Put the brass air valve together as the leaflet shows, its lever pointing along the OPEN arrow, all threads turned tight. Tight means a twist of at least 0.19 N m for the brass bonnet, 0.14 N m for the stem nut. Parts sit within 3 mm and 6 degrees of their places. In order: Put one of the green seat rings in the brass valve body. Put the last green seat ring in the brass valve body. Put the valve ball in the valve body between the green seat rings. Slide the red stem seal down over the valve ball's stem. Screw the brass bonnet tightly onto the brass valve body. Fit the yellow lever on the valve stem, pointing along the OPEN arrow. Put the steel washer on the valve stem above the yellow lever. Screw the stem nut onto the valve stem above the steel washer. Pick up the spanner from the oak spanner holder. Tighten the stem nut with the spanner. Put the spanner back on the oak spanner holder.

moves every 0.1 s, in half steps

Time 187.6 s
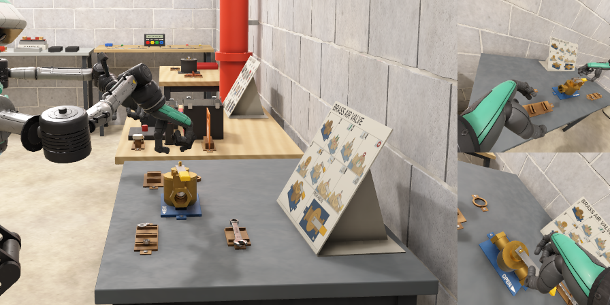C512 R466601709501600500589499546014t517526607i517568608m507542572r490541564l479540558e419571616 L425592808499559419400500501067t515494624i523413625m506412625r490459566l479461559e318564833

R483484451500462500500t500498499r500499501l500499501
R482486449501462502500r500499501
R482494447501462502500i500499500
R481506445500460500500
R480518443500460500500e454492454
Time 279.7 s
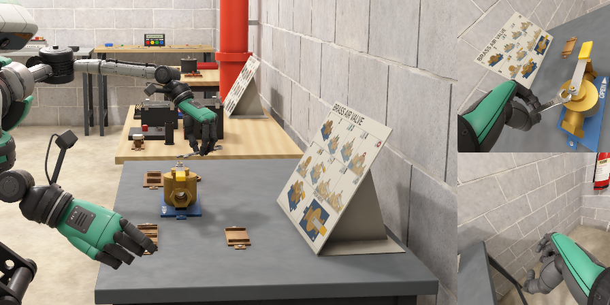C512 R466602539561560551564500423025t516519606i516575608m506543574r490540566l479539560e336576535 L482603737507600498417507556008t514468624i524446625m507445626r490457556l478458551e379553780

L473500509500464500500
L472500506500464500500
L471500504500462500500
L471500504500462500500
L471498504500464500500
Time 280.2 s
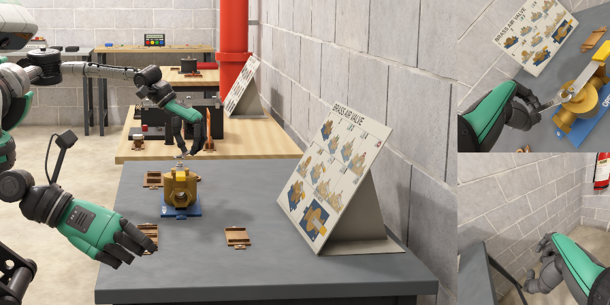C512 R466602539561560551564500423025t516519606i516575608m506543574r490540566l479539560e336576535 L475603740508600501403508525008t514468624i524446625m507445626r490457556l478458551e370554783

L473498503500466500500
L476498504500470500500
L482500503501476502500
L487500501501484502500
L494500501501492502500
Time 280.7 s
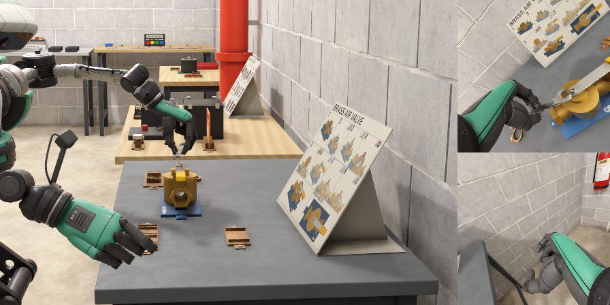C512 R466602539561560551564500423025t516519606i516575608m506543574r490540566l479539560e336576535 L468603741508600503400508497008t514468624i524446625m507445626r490457556l478458551e367556784

hold
L498500501498498501500
hold
L499500498500500500500t505479493i498509496m499511494
hold
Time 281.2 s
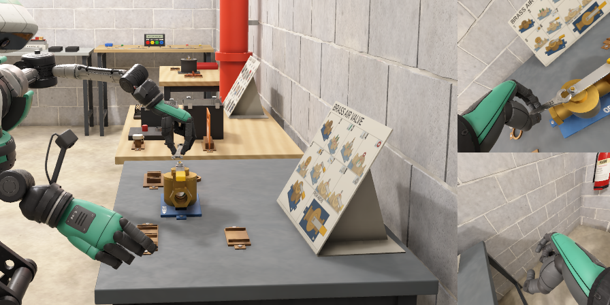C512 R466602539561560551564500423025t516519606i516575608m506543574r490540566l479539560e336576535 L468603741507600503400507495008t514468624i524446625m507445626r490457556l478458551e367556784

L500498500
hold
hold
hold
L499502498497500503500
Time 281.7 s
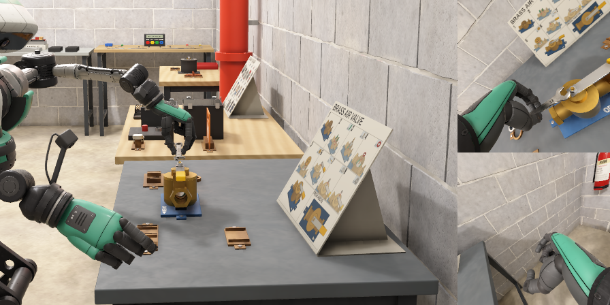C512 R466602539561560551564500423025t516519606i516575608m506543574r490540566l479539560e336576535 L468603741507600503400507495008t516469625i524445625m507446625r490457556l478458551e367556784

L499506498496500506500
L498506496494500507500t502478493m498509496
L498506496494500507500
L499508498
L499510498499500503500
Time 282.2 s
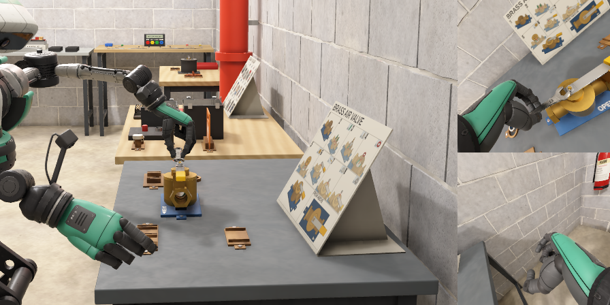C512 R466602539561560551564500423025t516519606i516575608m506543574r490540566l479539560e336576535 L467606740502600499400502495008t515468625i524445625m506445626r490457556l478458551e368556784

L499508498
L499506498
L500504500
hold
hold
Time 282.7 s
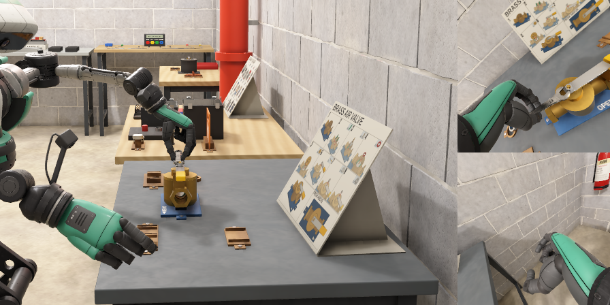C512 R466602539561560551564500423025t516519606i516575608m506543574r490540566l479539560e336576535 L467607740501600499400501495008t515468625i524445625m506445626r490457556l478458551e368556784

Lt501479493
hold
hold
L497498499
L497498497
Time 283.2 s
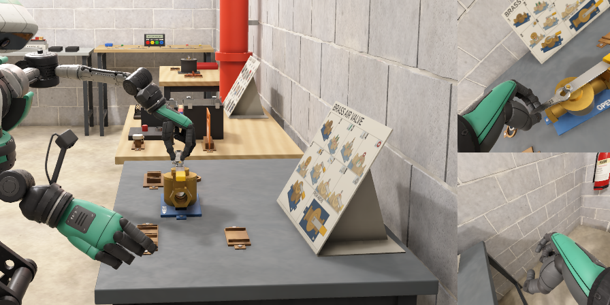C512 R466602539561560551564500423025t516519606i516575608m506543574r490540566l479539560e336576535 L467607740501600499400501495008t514468625i524445625m506445626r490457556l478458551e368556784

L498498494
L501500493
L502500495
L503500497
L500498496
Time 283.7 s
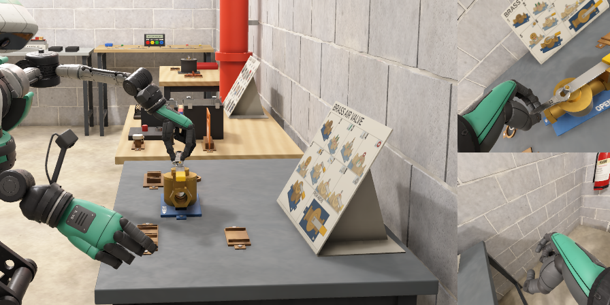C512 R466602539561560551564500423025t516519606i516575608m506543574r490540566l479539560e336576535 L467607739501600499400501495008t514468625i524445625m506445626r490457556l478458551e369556783

L499498494
L501498493
L502498490
L503498488
L503498486
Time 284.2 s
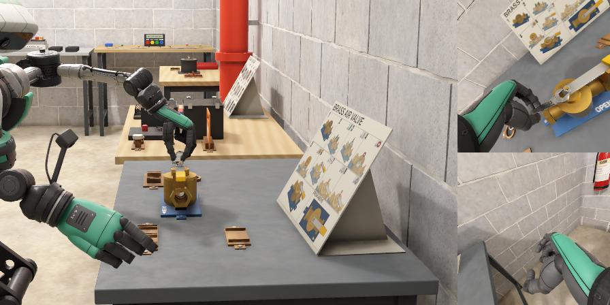C512 R466602539561560551564500423025t516519606i516575608m506543574r490540566l479539560e336576535 L468607738501600499400501494008t511468624i524446625m506445626r490457556l478458551e370555783

L503498486t506479493i498509497m500511495
L503498486
L503496486
L501496487t509479493m498511494
hold
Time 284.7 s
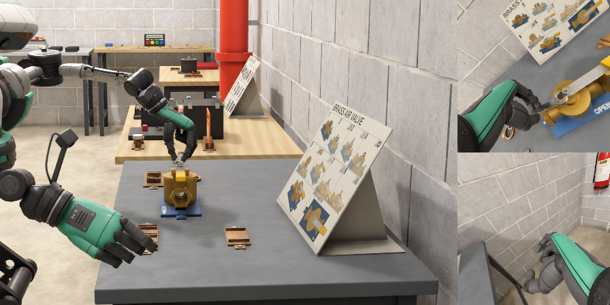C512 R466602539561560551564500423025t516519606i516575608m506543574r490540566l479539560e336576535 L468607737501600499400501494008t512468625i524446625m506445626r490457556l478458551e371555783

hold
hold
hold
hold
L496494491506494498500
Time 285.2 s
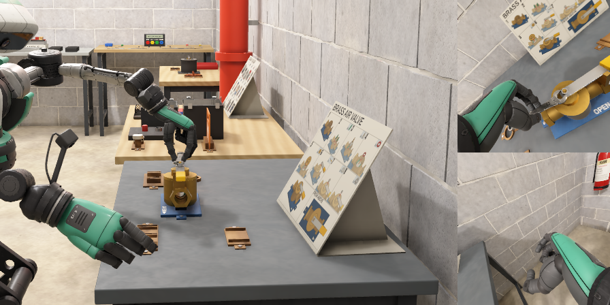C512 R466602539561560551564500423025t516519606i516575608m506543574r490540566l479539560e336576535 L468607737501600499400501494008t513468625i524446625m506445626r490457556l478458551e371555783

L492490492509488496500
L493492490507492497500
L498496490
L502500495
L504500498
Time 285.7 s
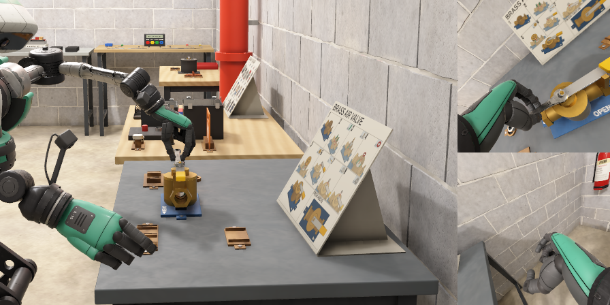C512 R466602539561560551564500423025t516519606i516575608m506543574r490540566l479539560e336576535 L468606735503600504401503489008t515469625i524445626m506445626r490457556l478458551e372554782

L501498497
L498498496
L500498496
L503498497
L504498494
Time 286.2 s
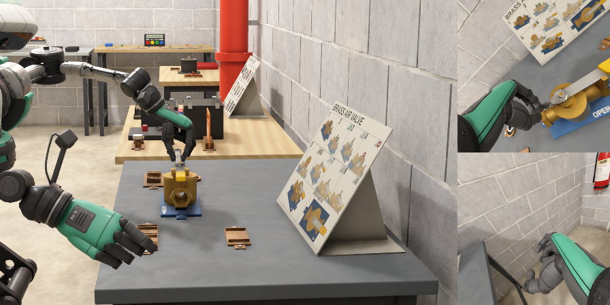C512 R466602539561560551564500423025t516519606i516575608m506543574r490540566l479539560e336576535 L468606734503600504401503489008t515469625i524445626m506445626r490457556l478458551e373553782

L503500492
L503500492
L503498492
L501498491
L501498491
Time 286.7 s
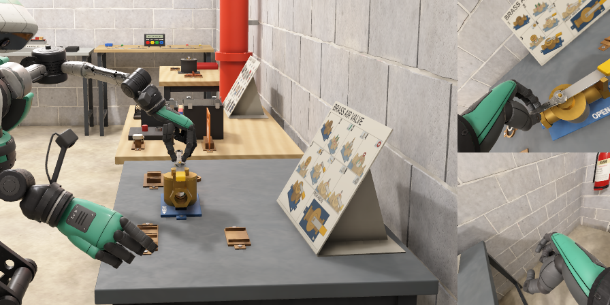C512 R466602539561560551564500423025t516519606i516575608m506543574r490540566l479539560e336576535 L468606733503600504401503489008t513468625i524446625m506445626r490457556l478458551e374553782

hold
hold
L501498491500500500500
hold
hold
L505496491500508500500
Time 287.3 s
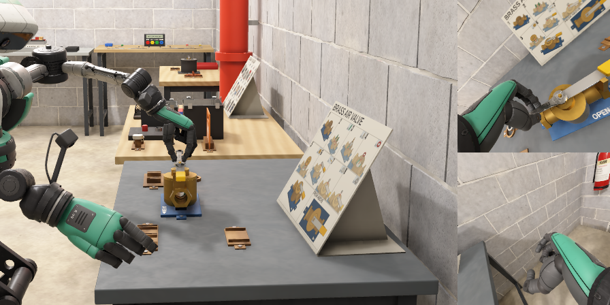C512 R466602539561560551564500423025t516519606i516575608m506543574r490540566l479539560e336576535 L469606733503600504401503489008t513468625i524446625m506445626r490457556l478458551e375552782

L509496492500516500500
L512498493499522498500
L514498492499526498500
L514498492500528500500t507478492m500510495
L515498489498530501500
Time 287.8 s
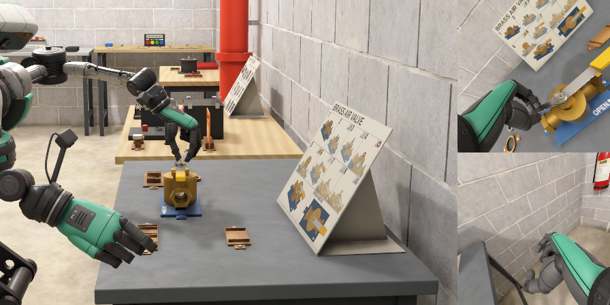C512 R466602539561560551564500423025t516519606i516575608m506543574r490540566l479539560e336576535 L472606733504600504400503509008t514469625i524446625m506445626r490457556l478458551e375553782

L515498489497530499500
L515498489499528498500
L514498487499528498500
L514496487500528500500
L514498487500528500500
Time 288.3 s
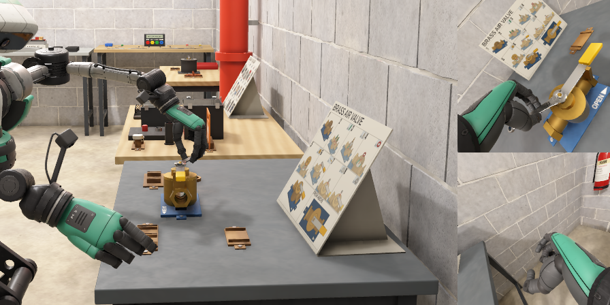C512 R466602539561560551564500423025t516519606i516575608m506543574r490540566l479539560e336576535 L475606732504600502405503532008t514469625i524446625m506446625r490457556l478458551e377553781

L513498486499528498500
L510498487497524499500
L508496488497520499500
L506498489500512500500
L502498490500506500500
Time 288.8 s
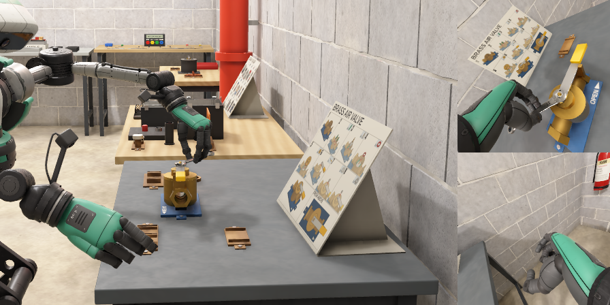C512 R466602539561560551564500423025t516519606i516575608m506543574r490540566l479539560e336576535 L478606731505600501414503551008t515469625i524446625m506446625r490457556l478458551e380553780

hold
hold
L502498490500510500500
L507498486500518500500
L511498485500524500500
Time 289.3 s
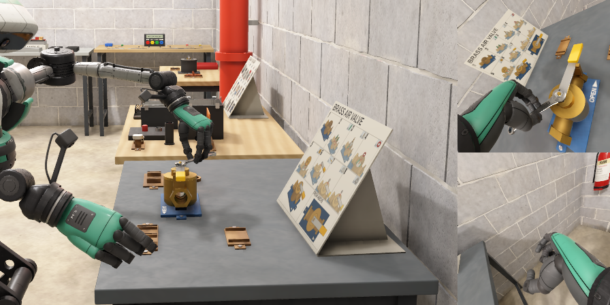C512 R466602539561560551564500423025t516519606i516575608m506543574r490540566l479539560e336576535 L479606730505600501418503557008t515470625i524446625m506446625r490457556l478458551e381554780

L512498482499528498500e523496492
L510498483497526499500m499507496e520494491
L506496484498520501500
L503498488500512500500
L502498490500506500500
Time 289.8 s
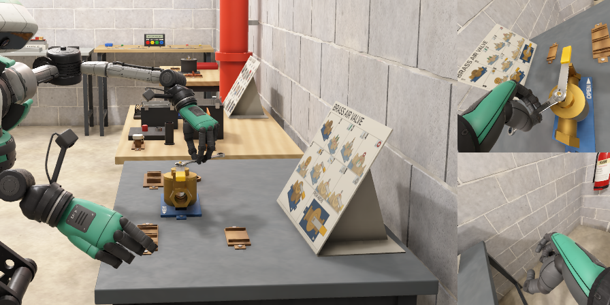C512 R466602539561560551564500423025t516519606i516575608m506543574r490540566l479539560e336576535 L481606728505600500431503572009t515470625i524446625m506447625r490457556l478458551e386553778

hold
hold
L497498493500496500500
L496498495500490500500
L494498496499486498500
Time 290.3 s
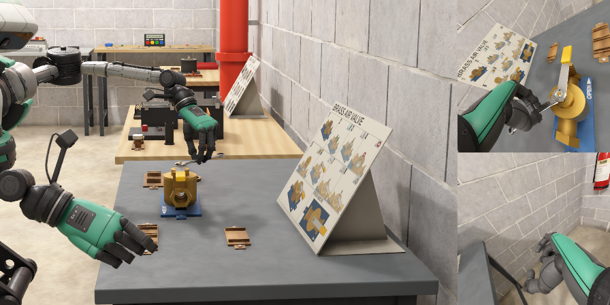C512 R466602539561560551564500423025t516519606i516575608m506543574r490540566l479539560e336576535 L481606728505600500429503571008t515470625i524446625m506447625r490457556l478458551e385553778

L492496497497484499500
L491496499498486501500
L493498499500488500500
L495500498t505477492
L495500498500496500500
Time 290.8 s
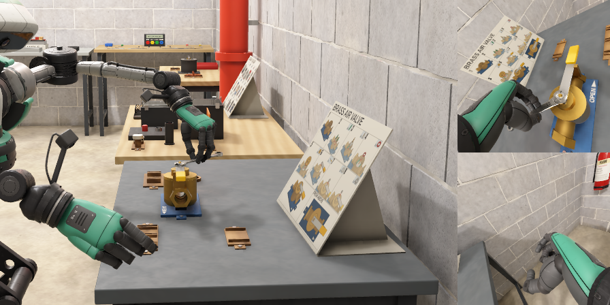C512 R466602539561560551564500423025t516519606i516575608m506543574r490540566l479539560e336576535 L480606729506600501421504562008t514469624i524446625m506445625r490457556l478458551e382553779

hold
hold
hold
L497498499
L498498501
L500498504
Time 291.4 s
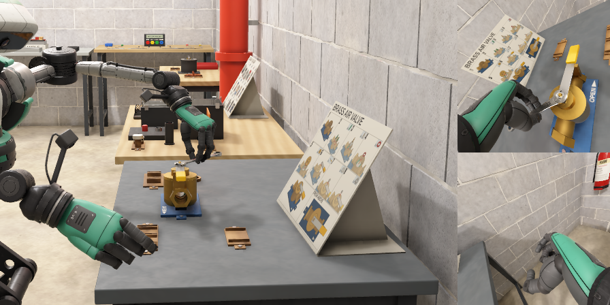C512 R466602539561560551564500423025t516519606i516575608m506543574r490540566l479539560e336576535 L480606729505600501421504561008t515469624i524446625m506445625r490457556l478458551e382553779

L502500506
L504500509
L505498511
L506494513
L506490513
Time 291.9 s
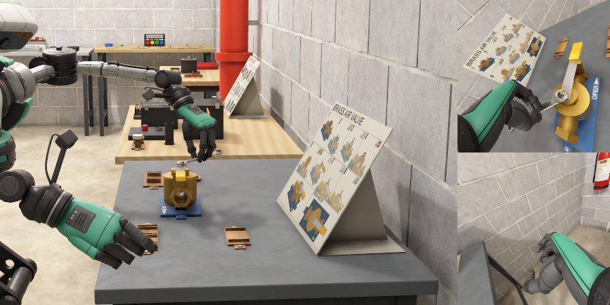C512 R466602539561560551564500423025t516519606i516575608m506543574r490540566l479539560e336576535 L481606732505600500421504561008t515468624i524445626m506445625r490457556l478458551e382553779

L504482509
L503474507
L504464500500498500500t503478492
L506460489501494502500
L514472457501486502500e522470484
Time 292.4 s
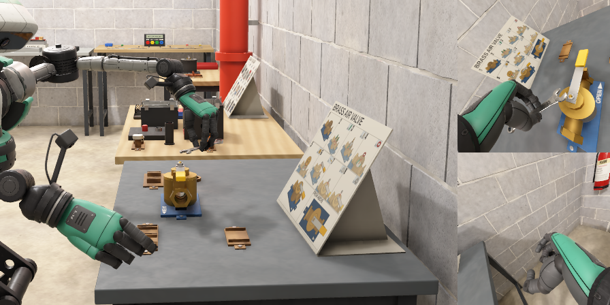C512 R466602539561560551564500423025t516519606i516575608m506543574r490540566l479539560e336576535 L482599732505600501420504559008t515468624i524445626m506445625r490457556l478458551e383551779

L522488425498478501500
L525498406498474501500
L528500403499472503500
L528504403501470502500
L528508403500470500500e565462437
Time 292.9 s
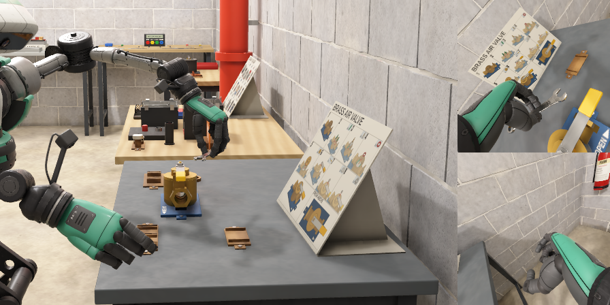C512 R466602539561560551564500423025t516519606i516575608m506543574r490540566l479539560e336576535 L488598709502600501408502538008t515468624i524445626m506445625r490457556l478458551e396543769

L528512403498470501500e560464433
L530512402498470501500e563472423
L528516403498470501500e562482417
L529516405498470501500t502479493i497511496e559488409
L529516405498470501500e553494405
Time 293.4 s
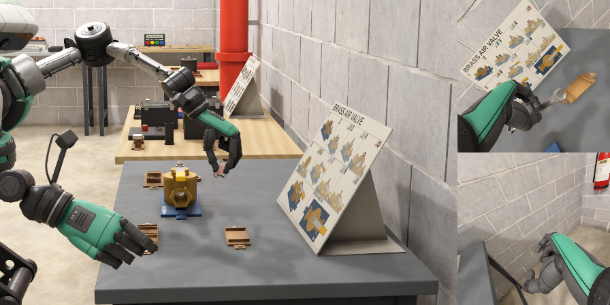C512 R466602539561560551564500423025t516519606i516575608m506543574r490540566l479539560e336576535 L497603680501600501400501509008t515468624i524445626m506445625r490457556l478458551e413536747

L527520406498472501500e551504400
L527530410500476500500e543520408
L525544417500480500500e543544416
L521562428499486498500
L516574441499492498500
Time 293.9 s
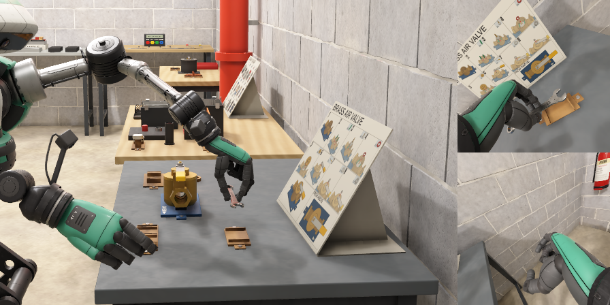C512 R466602539561560551564500423025t516519606i516575608m506543574r490540566l479539560e336576535 L503615658500600500400500490008t515468624i523445626m506445625r490457556l478458551e425544723

L512572456
L508564468
L506548482
L503536492
L501526497t501479493i498511495e504526498
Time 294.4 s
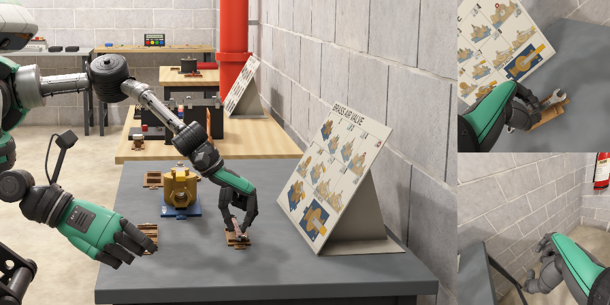C512 R466602539561560551564500423025t516519606i516575608m506543574r490540566l479539560e336576535 L505629651500600500401500490008t515468624i523445626m506445625r490457556l478458551e428554713

L498520501e502522506
L499510503
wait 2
Lt502484495i499507497m500506497
L501502502500502500500t501494499i500502499m500502499
Lt500501500i500499500m500499500
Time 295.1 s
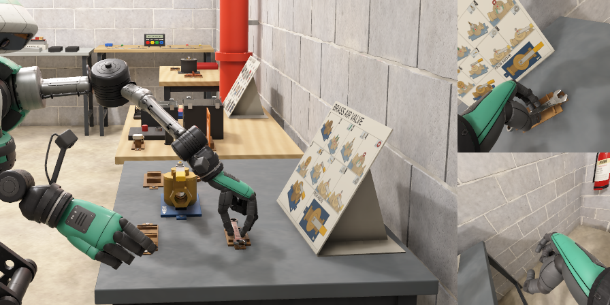C512 R466602539561560551564500423025t516519606i516575608m506543574r490540566l479539560e336576535 L505631651500600500400500490009t514469625i524445625m506444626r490457556l478458551e428557714

L500502500500500500500t500501500
Lt500502500i499499500m500498500
L498498501t500503500i499498500m500498500
L498480501t500506500i500493500m500493500r500501501l500501501
L498458501t500510500i500487500m500488500r500503503l500501504
